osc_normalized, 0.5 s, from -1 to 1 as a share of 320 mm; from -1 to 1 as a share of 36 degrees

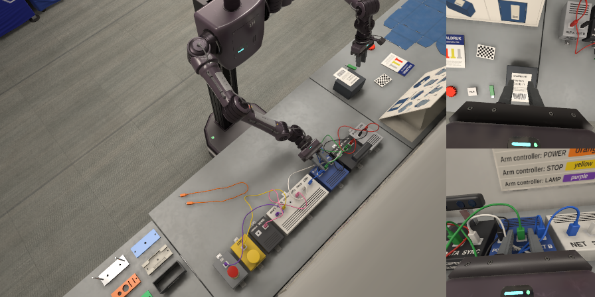R 727 -74 63, 96 -1 -27, -1 -100 0, 30. L 515 411 212, 25 0 -97, 0 -100 0, 29. Base. Camera 943 -727 1438, -40 24 -88, 67 74 -10

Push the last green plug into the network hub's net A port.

[-0.157, -0.004, 0.061, -0.006, 0.132, 0.065, 0.47, 0.000, 0.000, 0.000, 0.000, 0.000, 0.000, 0.47, 0.000, 0.000, 0.000]
